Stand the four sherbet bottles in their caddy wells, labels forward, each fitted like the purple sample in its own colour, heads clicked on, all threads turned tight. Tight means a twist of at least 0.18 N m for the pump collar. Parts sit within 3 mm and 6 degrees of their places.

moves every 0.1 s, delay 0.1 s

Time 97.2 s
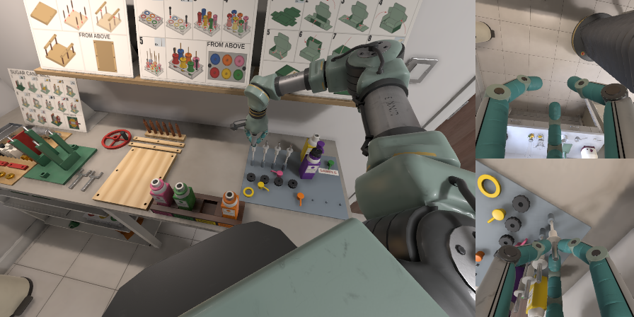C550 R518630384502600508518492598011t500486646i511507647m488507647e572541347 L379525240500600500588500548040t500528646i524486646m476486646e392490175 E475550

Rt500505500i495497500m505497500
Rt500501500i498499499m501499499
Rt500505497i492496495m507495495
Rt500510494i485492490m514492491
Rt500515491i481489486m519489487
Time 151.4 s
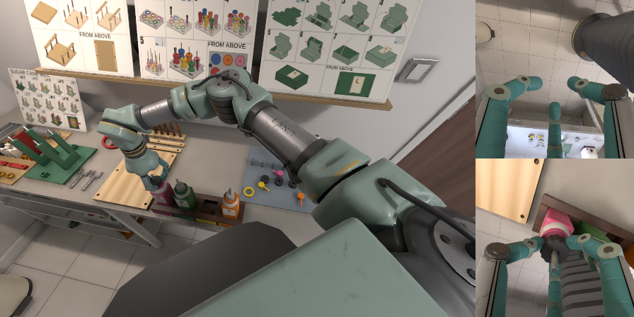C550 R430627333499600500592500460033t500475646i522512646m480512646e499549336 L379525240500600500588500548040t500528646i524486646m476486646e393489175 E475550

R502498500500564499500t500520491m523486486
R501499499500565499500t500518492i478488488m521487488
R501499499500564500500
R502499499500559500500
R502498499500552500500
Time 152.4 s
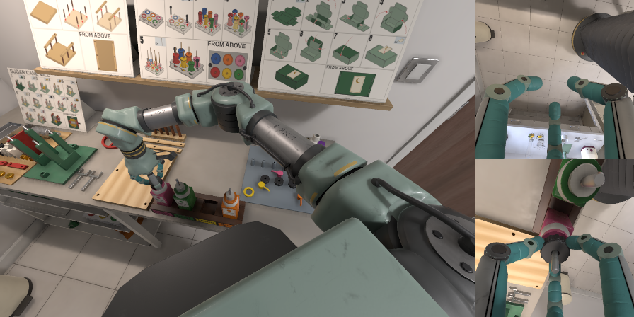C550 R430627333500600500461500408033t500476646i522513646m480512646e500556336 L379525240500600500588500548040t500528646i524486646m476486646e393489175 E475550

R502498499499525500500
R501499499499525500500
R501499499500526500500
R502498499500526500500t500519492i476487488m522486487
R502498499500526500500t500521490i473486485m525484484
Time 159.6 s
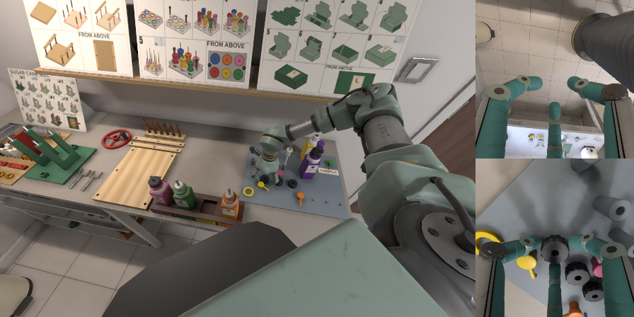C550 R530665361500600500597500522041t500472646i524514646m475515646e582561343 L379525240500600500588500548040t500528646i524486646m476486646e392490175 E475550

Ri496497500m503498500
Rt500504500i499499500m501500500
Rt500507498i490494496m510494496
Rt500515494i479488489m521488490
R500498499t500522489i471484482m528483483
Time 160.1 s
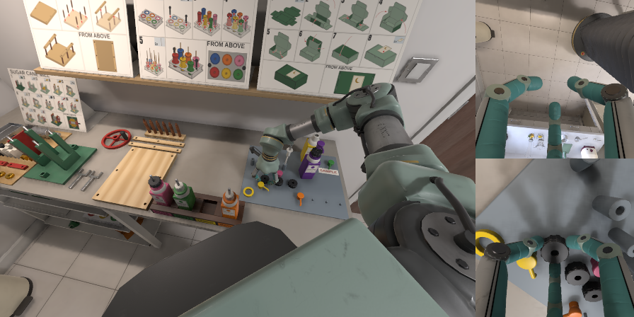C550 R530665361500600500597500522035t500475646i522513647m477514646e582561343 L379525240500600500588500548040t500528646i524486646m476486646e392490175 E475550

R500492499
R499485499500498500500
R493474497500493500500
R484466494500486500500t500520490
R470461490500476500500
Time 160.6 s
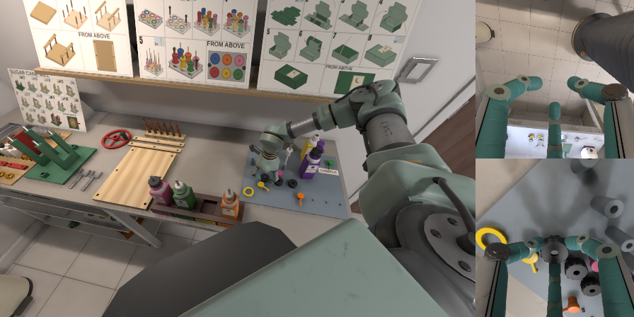C550 R529659361500600500596500527032t500476646i521512646m478513646e582556343 L379525240500600500588500548040t500528646i524486646m476486646e392490175 E475550

R459461486500468500500
R452463482500464500500
R449465479500463500500
R449466478500462500500
R449467477500462500500
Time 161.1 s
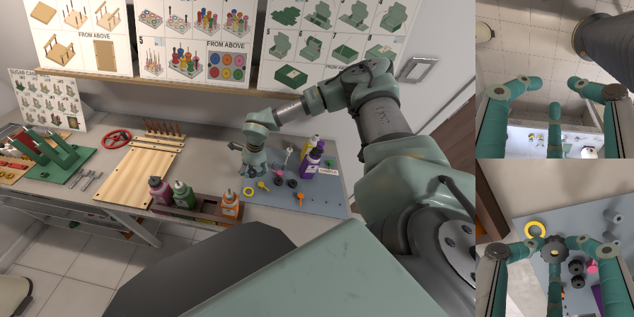C550 R512644355500600500576500565032t500476645i521512646m478513646e572548347 L379525240500600500588500548040t500528646i524486646m476486646e392490175 E475550

R449467478500462500500
R449467478500463500500
R450466478500463500500
R450466478500463500500
R450466478500462501500
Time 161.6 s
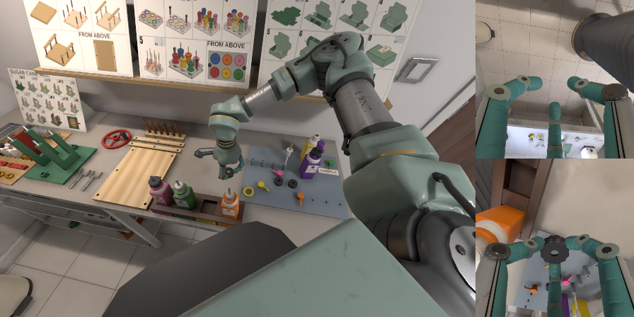C550 R487629344500600500522500598032t500476645i521512646m478513646e547535349 L379525240500600500588500548040t500528646i524486646m476486646e392490175 E475550

R449467478500462501500
R449467478500462501500
R450469478500463500500
R451473478500464500500
R455478480500467500500
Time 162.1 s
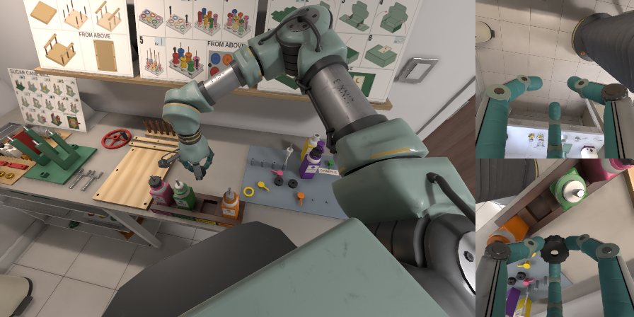C550 R464615335500600500465500594032t500476645i521512646m478513646e526526344 L379525240500600500588500548040t500528646i524486646m476486646e393490175 E475550

R465485484500474500500
R476491488500482500500
hold
R496498497500496501500
R501499499
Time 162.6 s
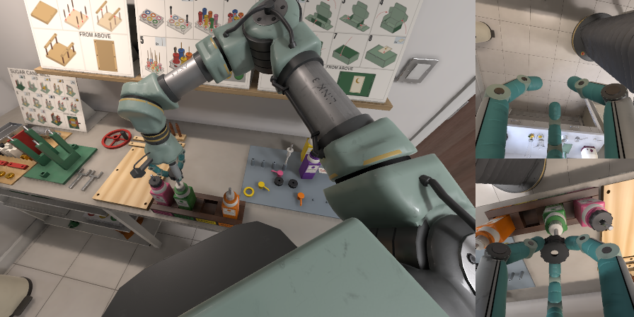C550 R452610329500600500437500578032t500476645i521512646m478513646e516524341 L379525240500600500588500548040t500528646i524486646m476486646e393490175 E475550

hold
hold
hold
hold
R502499500
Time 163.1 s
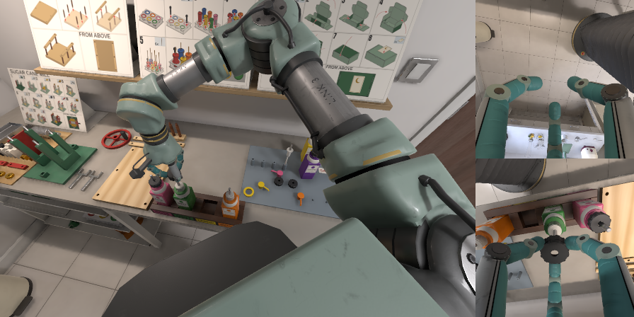C550 R451610329499600500437499578032t500476645i521512646m478513646e516524341 L379525240500600500588500548040t500528646i524486646m476486646e393490175 E475550

R503499500
hold
hold
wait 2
R501500499
R501502499
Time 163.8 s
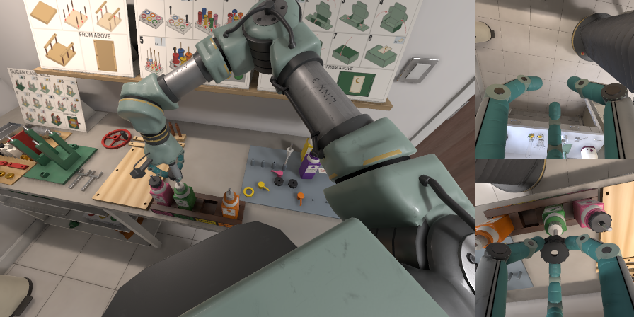C550 R452610329499600500437499578032t500476645i521512646m478513646e516524341 L379525240500600500588500548040t500528646i524486646m476486646e393490175 E475550

R501504499
R501505500
R501506500
R502506499
R502505499
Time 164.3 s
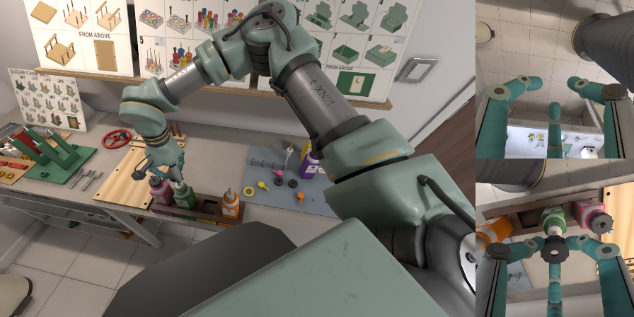C550 R451612329499600500437499578032t500476645i521512646m478513646e516526341 L379525240500600500588500548040t500528646i524486646m476486646e393490175 E475550

R501505499500500500500
R501505499
R501505499
R501505499i472486484
R501505499
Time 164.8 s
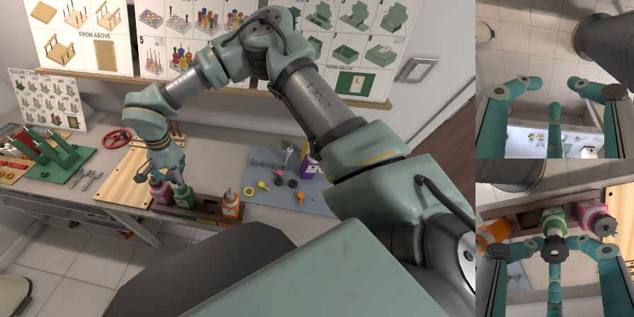C550 R451615329500600500437500578032t500476645i521512646m478513646e515528341 L379525240500600500588500548040t500528646i524486646m476486646e393490175 E475550

R501506499
R502506500
R502505500
R502505500
R501505499
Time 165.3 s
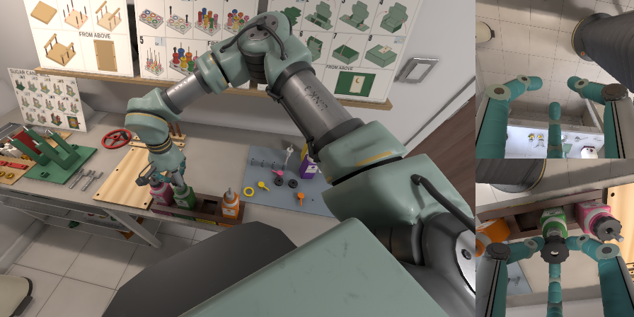C550 R451618329500600500437500578032t500476645i520512646m478513646e515530341 L379525240500600500588500548040t500528646i524486646m476486646e393490175 E475550

R501506499
R501505499
R502505499
R502505499
R502505499
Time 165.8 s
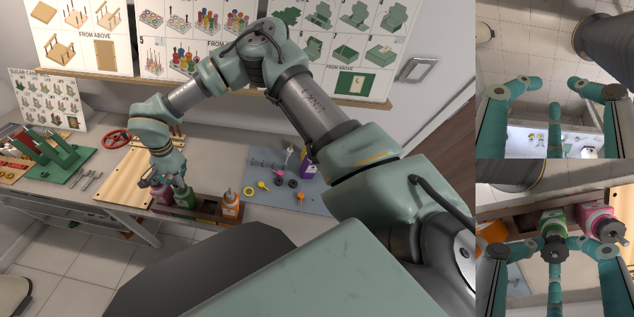C550 R451621329500600500437500578032t500476645i520512646m478513646e514531342 L379525240500600500588500548040t500528646i524486646m476486646e393490175 E475550

R501505500
R501505500
R501506500
R501506499
R502505499
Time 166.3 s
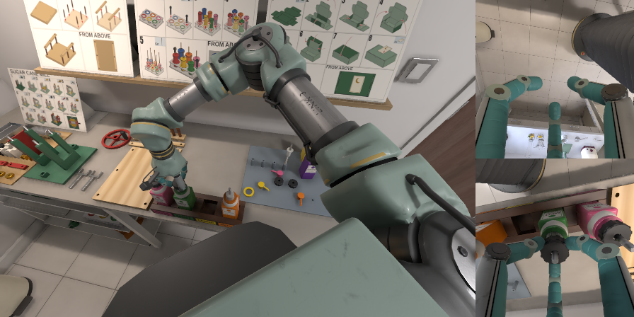C550 R451624329500600500437500578032t500476645i520512646m478513646e513534342 L379525240500600500588500548040t500528646i524486646m476486646e393490175 E475550

R502505499
R502504500500500500500
R502499499
hold
R501499500
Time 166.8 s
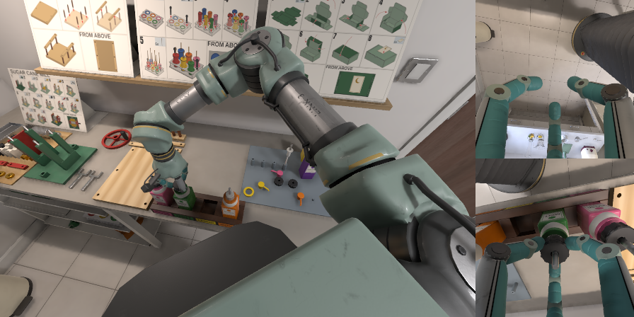C550 R451626329500600500437500578032t500476645i520512646m478513646e513535342 L379525240500600500588500548040t500528646i524486646m476486646e393490176 E475550

R501499500
hold
hold
R502499500500513500500
R501499500500528500500t500522488i470484481m529483481
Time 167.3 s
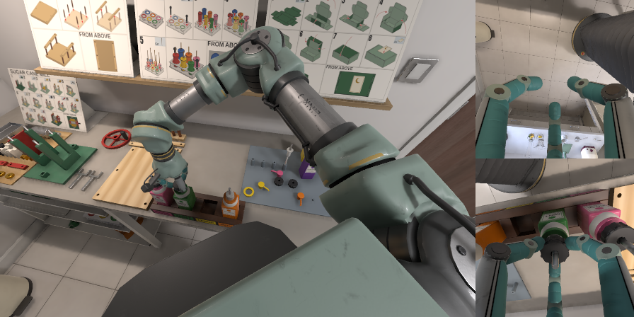C550 R451625329500600500437500578032t500476645i520512646m478513646e513535342 L379525240500600500588500548040t500528646i524486646m476486646e393490175 E475550

R501499500500545500500t500523488i470483480m530483481
R501499499500556500500
R502499499500562500500i469484480
R502499499500564500500
R502499500500564500500
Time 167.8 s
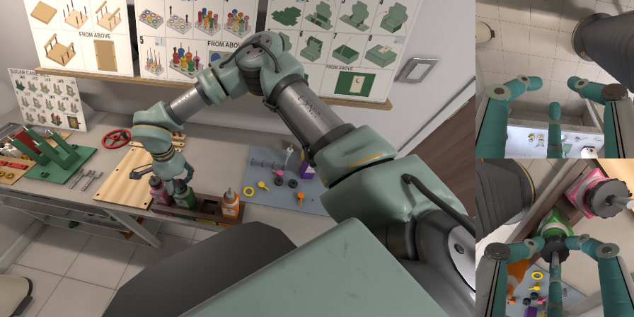C550 R451626329500600500507500600032t500476645i521512646m479513646e514536343 L379525240500600500588500548040t500528646i524486646m476486646e393490175 E475550

R502499500500564500500
R502499500500564500500
R502499499500564500500
R502499499500564500500
R502499499501564500500
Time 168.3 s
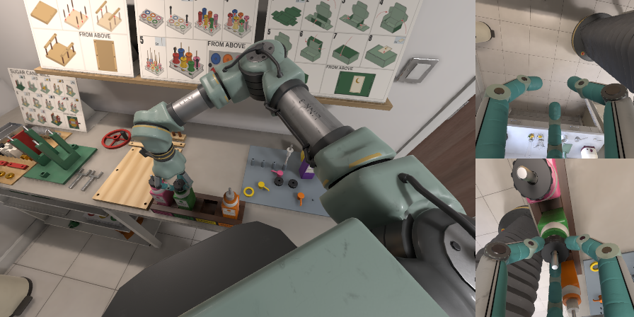C550 R451626329500600500591500541032t500476645i521512646m479513646e515541344 L379525240500600500588500548040t500528646i524486646m476486646e393490175 E475550

R501499499501564500500
R501499499500564500500m529481480
R501499499500564501500
R502499499500564501500
R502499499500564500500
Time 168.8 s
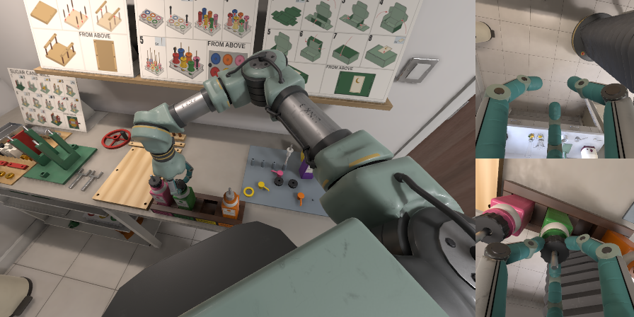C550 R451626329500600500590500456032t500476645i521512646m479513646e516544344 L379525240500600500588500548040t500528646i524486646m476486646e393490175 E475550

R502499500500564500500
R501499499500564500500
R501499499500564500500
R501499499500564500500
R501499499500564500500
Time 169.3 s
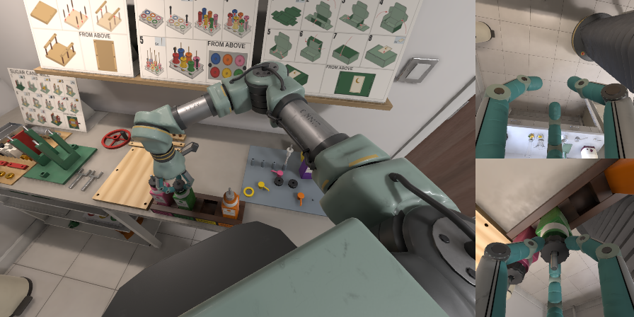C550 R451626329500600500514500401032t500476645i521512646m479513645e518550345 L379525240500600500588500548040t500528646i524486646m476486646e393490175 E475550

R501499500500564500500
R501499500500564500500
R501499500500564500500
R502499499500563500500
R502499499500556500500
